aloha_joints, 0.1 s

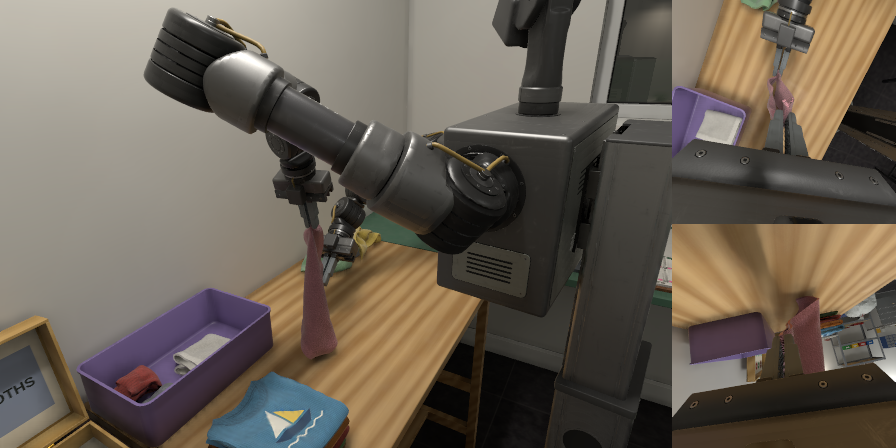R joints 76 20 -103 86 -27 23 58, 499 55 118, -20 80 -56, -97 -23 2, 4. L joints 127 32 -116 127 -50 15 -65, 448 137 316, 9 -29 -95, -95 -30 0, 5. Torso joints 756. Base. Camera -161 784 662, 59 -71 -37, -78 -63 -4
[2.218, 0.560, -2.021, 2.208, -0.879, 0.267, -1.135, 0.04, 1.333, 0.346, -1.794, 1.502, -0.472, 0.398, 1.012, 0.04, 0.756, 0.000, 0.000, 0.000]

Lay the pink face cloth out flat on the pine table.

[2.211, 0.548, -2.014, 2.214, -0.875, 0.245, -1.104, 0.05, 1.270, 0.315, -1.778, 1.434, -0.418, 0.448, 0.970, 0.04, 0.756, 0.000, 0.000, 0.000]
